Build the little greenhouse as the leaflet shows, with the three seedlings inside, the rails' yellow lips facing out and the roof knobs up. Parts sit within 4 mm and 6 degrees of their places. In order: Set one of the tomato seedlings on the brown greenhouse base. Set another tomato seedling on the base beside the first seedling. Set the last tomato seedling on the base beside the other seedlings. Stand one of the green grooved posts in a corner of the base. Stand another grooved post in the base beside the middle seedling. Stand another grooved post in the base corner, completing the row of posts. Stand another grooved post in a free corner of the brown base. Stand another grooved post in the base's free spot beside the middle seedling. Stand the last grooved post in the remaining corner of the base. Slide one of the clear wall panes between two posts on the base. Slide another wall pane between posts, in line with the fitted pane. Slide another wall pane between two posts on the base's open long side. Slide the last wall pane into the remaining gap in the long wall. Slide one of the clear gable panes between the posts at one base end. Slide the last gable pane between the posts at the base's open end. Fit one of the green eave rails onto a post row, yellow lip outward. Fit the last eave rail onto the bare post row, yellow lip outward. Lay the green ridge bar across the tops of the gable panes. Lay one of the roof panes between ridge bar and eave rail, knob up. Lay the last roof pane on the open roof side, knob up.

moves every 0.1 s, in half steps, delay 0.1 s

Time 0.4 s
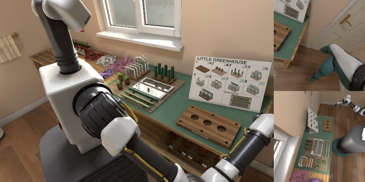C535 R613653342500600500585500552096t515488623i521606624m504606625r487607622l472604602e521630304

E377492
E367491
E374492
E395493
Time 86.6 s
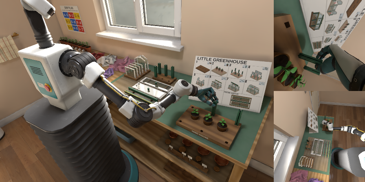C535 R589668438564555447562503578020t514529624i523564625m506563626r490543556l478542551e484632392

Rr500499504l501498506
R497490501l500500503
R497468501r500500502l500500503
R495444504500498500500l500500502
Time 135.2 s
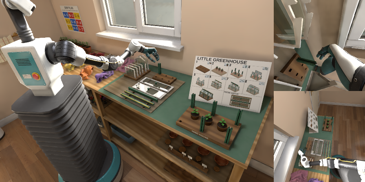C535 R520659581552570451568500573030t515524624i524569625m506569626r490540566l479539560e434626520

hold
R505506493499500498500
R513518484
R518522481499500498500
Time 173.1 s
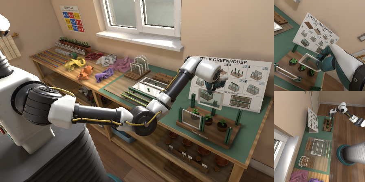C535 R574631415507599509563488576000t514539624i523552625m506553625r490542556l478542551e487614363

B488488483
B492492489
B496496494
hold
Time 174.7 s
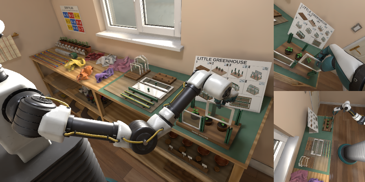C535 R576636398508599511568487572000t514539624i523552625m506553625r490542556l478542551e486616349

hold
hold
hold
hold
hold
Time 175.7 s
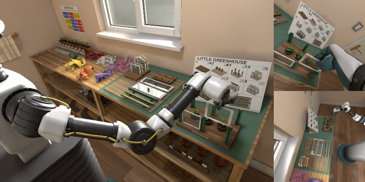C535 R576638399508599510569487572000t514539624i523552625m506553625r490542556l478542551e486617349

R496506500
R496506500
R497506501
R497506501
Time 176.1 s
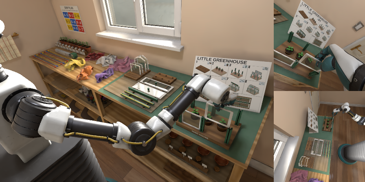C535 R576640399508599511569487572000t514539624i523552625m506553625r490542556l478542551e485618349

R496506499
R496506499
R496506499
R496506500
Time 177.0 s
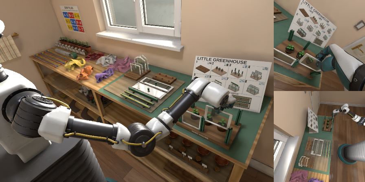C535 R576644399508599511569487572000t514539624i523552625m506553625r490542556l478542551e484619348

R496526499
R496540500t502512496
R497546501
R497550501
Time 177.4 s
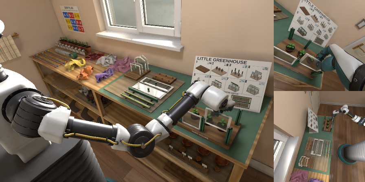C535 R576651399507599510569487572000t514539624i523552625m506553625r490542556l478542551e483621349

R496546499
R496540499
R496534499
R496528500
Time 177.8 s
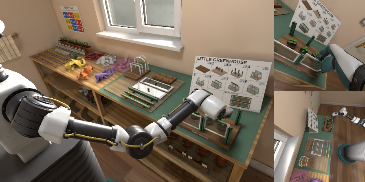C535 R576661399508599511569487572000t514539624i523552625m506553625r490542556l478542551e482623349

R496520500
R497512501
R496506499
hold
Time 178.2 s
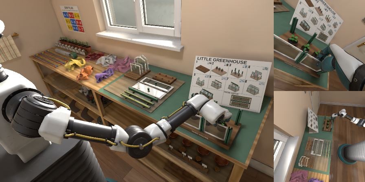C535 R576666399508599511569487572000t514539624i523552625m506553625r490542556l478542551e481624350

R496498499
hold
hold
Rt501509497i499495498m500496498
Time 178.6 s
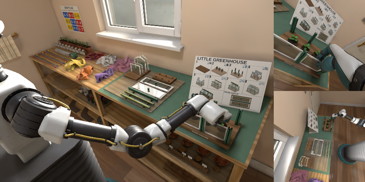C535 R576666399508599511569487572000t514539624i523552625m506553625r490542556l478542551e481624350

Rt500503499i500498499m500499499
Rt500499500i500501500m500501500
Rt500497500i500503500m500503500
Rt500495500i500505500m500505500
Rt500493500i500508500m500507500r500500503l500498504
Rt501496500i500506500r500499504l500499503
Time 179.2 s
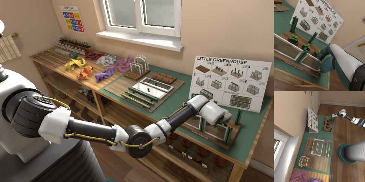C535 R576667399508599510569487572007t514535624i523557625m506557625r490542556l478542551e481624350

Rr500498507l501498506
R496490500t500501500m500500501r500499504
R496466500r500501503l500500503
R495442507i500499500r500500502l500500502
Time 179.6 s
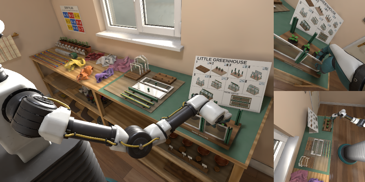C535 R576664399508599511569487572014t515533624i523561625m506561626r490541563l479539557e481624350

R486434531500510500500r500500502l500500502
R474440557500520500500
R470454563500522500500r500499501
R476464553500518500500r500499501
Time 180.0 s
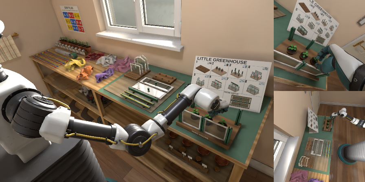C535 R573654407509599510575487565013t515533624i523560625m506561626r490541565l478539559e480625353

R485478529
hold
hold
R498496499
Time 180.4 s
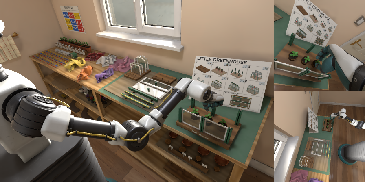C535 R571650412509599509579487560013t515533624i523560625m506561626r490540566l478539559e478626359

hold
B504505507
B512513518
B520521531
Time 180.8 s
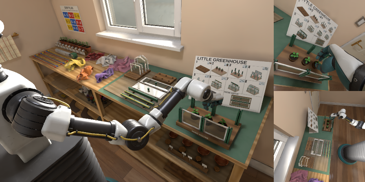C535 R570650415509599510578487562013t515533624i523560625m506561626r490540566l478539559e478626361

B527530542
B533538553
B537543561
B539546565
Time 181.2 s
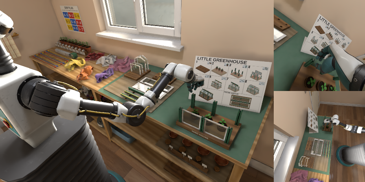C535 R556650470507599511566487574013t515533624i523560625m506561626r490540566l478539559e474626401

B540549567
B541549568
B539546565
B536542560
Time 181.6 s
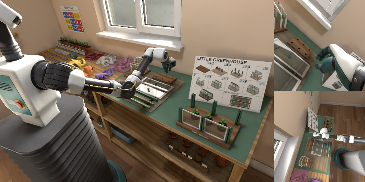C535 R531650525505599512552487584013t515533624i523560625m506561626r490540566l478539559e465626436

B531537552
B526530543
B519521531
B512513519
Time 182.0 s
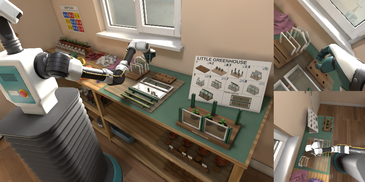C535 R501650568503599512538487592013t515533624i523560625m506561626r490540566l478539559e447626475

hold
hold
hold
hold
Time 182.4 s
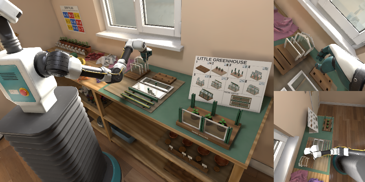C535 R499650569503599513537487592013t515533624i523560625m506561626r490540566l478539559e446626477

hold
hold
hold
hold
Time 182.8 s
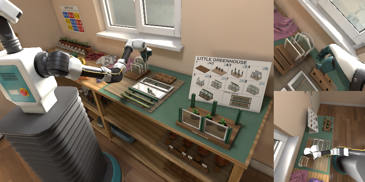C535 R498650571503599513537487592013t515533624i523560625m506561626r490540566l478539559e445626478

hold
hold
R477506516500508500500
R455516537497518500500
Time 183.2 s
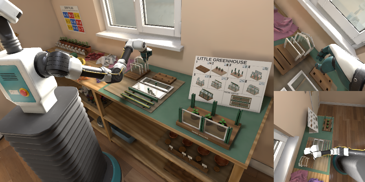C535 R498651571503599513539487591013t515533624i523560625m506561626r490540566l478539559e444626479

R436526554496526501500
R429530562496530501500
R426532565496530501500
R429530562494530499500
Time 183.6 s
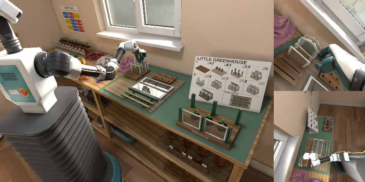C535 R486657582504600509555490583013t515533624i523560625m506561626r490540566l478539559e433626487

R441524551494526499500
R452518539497518500500
R472508520500510500500
hold
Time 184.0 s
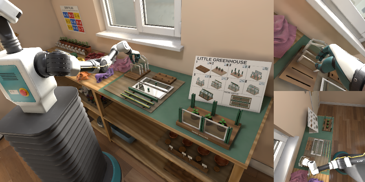C535 R474663593504600505568493573013t515533624i523560625m506561626r490540566l478539559e421617500

hold
hold
hold
hold
R497514497499500498500
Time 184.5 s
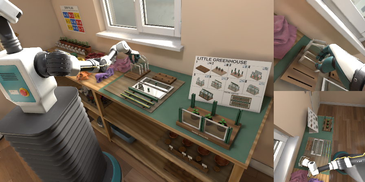C535 R474663593504600505568493573013t515533624i523560625m506561626r490540566l478539559e421617500

R496530495
R496534495
R496526495
R497512497
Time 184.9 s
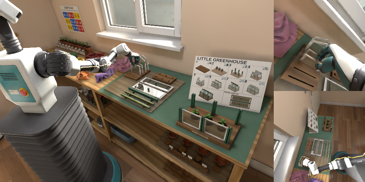C535 R474669593505600505568493573013t515533624i523560625m506561626r490540566l478539559e420616500

Rm500501500
hold
R497496497
Rt500503500i500495500m500496500
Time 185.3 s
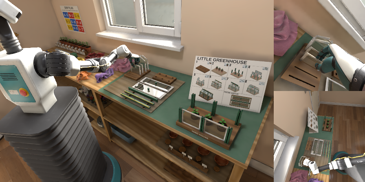C535 R474670592505600505568493573012t515533624i523560625m506559625r490540566l478539559e420616500

hold
Rt500503500i500495500m500496500
Rt500503500i500495500m500496500
Rt500503500i500495500m500496500
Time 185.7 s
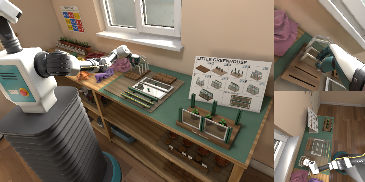C535 R474671592505600505568493573004t515536624i524555626m506555625r490540566l478539559e420617500

Rt500503500m500496500
Rt500501499i500498499m500500499
Rt501507497i499497498m500498498r500500499l501500499
Rt502513495i498495497m500496497r500500497l501500497
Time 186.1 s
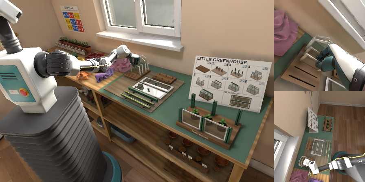C535 R474671592505600505568493573001t515537624i524552625m506553625r490540566l478539559e420617500

Rt502513496i498494498m500495498
Rr500500497l501500497
Rm499494497r500500497l500500498
Ri499493497l500500498
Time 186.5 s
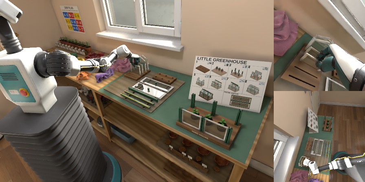C535 R474671592505600505568493573000t515539623i523552626m507553625r490540562l479539556e420617500

Rr500500497l500500498
hold
R497486500t501512496r500501497l500501498
R497470500
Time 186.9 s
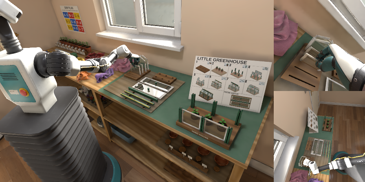C535 R474671592505600505568493573000t515539624i524552625m506552624r490540559l479539553e420616500

R503450495502498499500
R513436484502496499500r499501499l500501499
R530430473502490499500
R551432461502484499500
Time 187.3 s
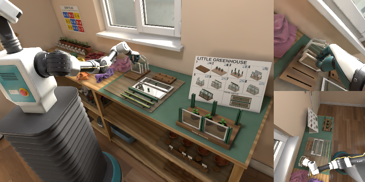C535 R476660591506600506567492574000t515539624i524552625m506552625r490541557l478541552e423620497

R566436451502482499500r500501499l500501499
R569438449502480499500
R568436447502478499500
R567436449503478500500
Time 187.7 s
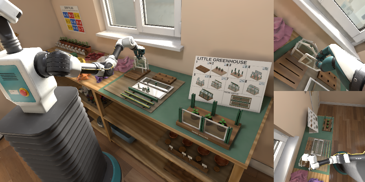C535 R491647581506600508555490583000t515539624i524552625m506552625r490542556l478542551e436621490

R565438450503480500500
R563440454502482499500
R557444459502484499500
R544454465502486499500
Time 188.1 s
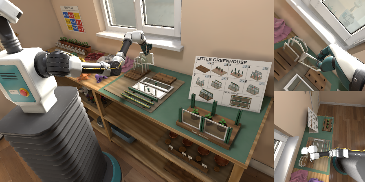C535 R505635571505599510543489590000t515539624i524552625m506552625r490542556l478542551e448615484

R528468475502490499500
R511484488
hold
hold
